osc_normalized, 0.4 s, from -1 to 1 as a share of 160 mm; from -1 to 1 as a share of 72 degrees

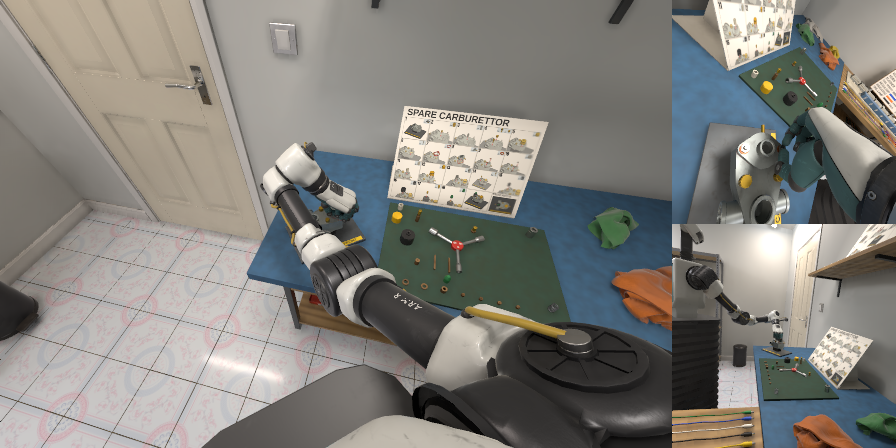R 541 -282 100, 1 0 -100, -48 -88 -1, 0, tips 17 36 106, 19 57 108, 7 43 68, -9 40 60, -21 39 55. Base. Head -26 49. Camera 68 -36 694, 58 -28 -76, -43 -90 0

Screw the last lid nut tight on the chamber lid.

[0.005, -0.009, -0.003, 0.001, 0.000, 0.186, 0.93, -0.008, -0.044, 0.012, -0.005, 0.047, 0.018, 0.002, 0.000, 0.007, 0.001, -0.001, 0.006, -0.003, -0.002, 0.008, 0.000, 0.000, 0.000, 0.000, 0.000]
